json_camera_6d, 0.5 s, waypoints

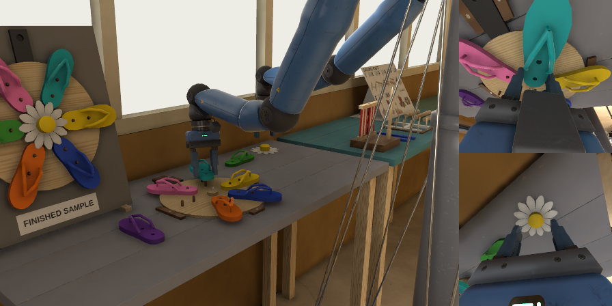R 137 -75 1747, 1 97 26, 91 -11 40, 60. L -72 55 1338, 7 100 7, 95 -9 30, 47. Base. Camera 461, -1 -96 -27
{"right": {"position": [0.137, -0.075, 1.747], "rotation": [-0.415, -0.236, 0.879, 0.910, -0.113, 0.399], "gripper": 0.060}, "left": {"position": [-0.072, 0.055, 1.338], "rotation": [-0.304, -0.046, 0.951, 0.950, -0.087, 0.300], "gripper": 0.047}, "base": [0.000, 0.000, 0.000]}

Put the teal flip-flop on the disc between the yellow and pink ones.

{"right": {"position": [0.137, -0.075, 1.747], "rotation": [-0.414, -0.236, 0.879, 0.910, -0.113, 0.399], "gripper": 0.060}, "left": {"position": [-0.072, 0.072, 1.342], "rotation": [-0.296, -0.046, 0.954, 0.953, -0.085, 0.292], "gripper": 0.043}, "base": [0.000, 0.000, 0.000]}
